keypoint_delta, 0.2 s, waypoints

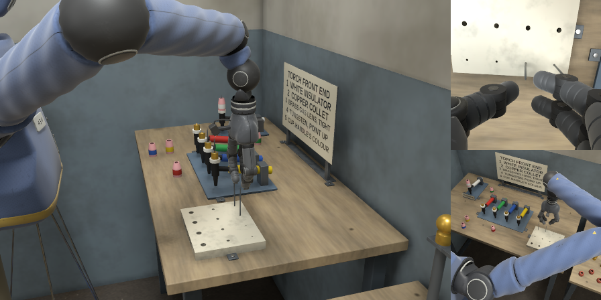R 34 481 1005, -1 100 2, -26 -2 97, 14, tips 0 -19 176, 15 17 178, -15 18 178. Base. Camera 611, -1 37 93, 100 2 0

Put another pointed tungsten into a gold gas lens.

R500521500500500504502500496t500504500i500497500m500496500 B500500500
